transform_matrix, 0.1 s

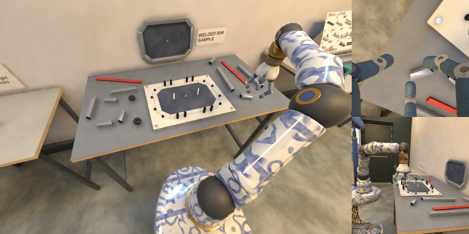R 432 -375 128, 1 -1 -100, 99 15 1, 47, tips 0 -36 146, 25 15 145, -25 15 145. Base. Camera 15 133 562, 62 -15 -77, -24 -97 0
matrix: -0.148 0.989 0.009 0.432 0.989 0.149 -0.013 -0.375 -0.014 0.007 -1.000 0.128; gripper: 0.047; thumb: 0.000 -0.036 0.146; index: 0.025 0.015 0.145; middle: -0.025 0.015 0.145
base: 0.000 0.000 0.000

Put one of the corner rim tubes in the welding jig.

matrix: 0.053 0.999 0.015 0.456 0.998 -0.052 -0.017 -0.391 -0.017 0.016 -1.000 0.112; gripper: 0.054; index: 0.031 0.018 0.146; middle: -0.031 0.018 0.146
